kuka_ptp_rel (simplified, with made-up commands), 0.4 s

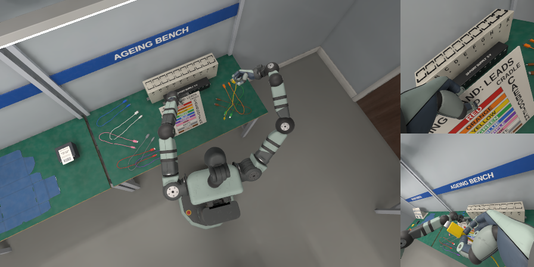R joints 142 44 53 60 32 -81 1, 517 -221 1425, -44 84 -31, 87 32 -37, 0, tips 14 29 91, 16 43 92, 5 38 53, -8 37 47. L joints 114 -5 19 55 13 -38 19, 651 53 1038, -30 -33 -90, -91 -19 37, 0, tips 13 -31 104, 18 -41 105, 4 -42 103, -10 -41 103. Torso joints 831. Base. Camera -40 123 2523, 28 -9 -95, -24 -97 2

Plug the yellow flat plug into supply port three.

R: PTP_REL {A1 -0.15, A2 -0.13, A3 0.00, A4 -0.22, A5 -0.07, A6 -0.08, A7 0.01}
L: PTP_REL {A1 8.82, A2 1.27, A3 2.11, A4 16.55, A5 1.23, A6 11.38, A7 1.88}
L: GRIP(0.2)
L: SET_middle({middle_x 0.5, middle_y -0.4, middle_z 1.0})
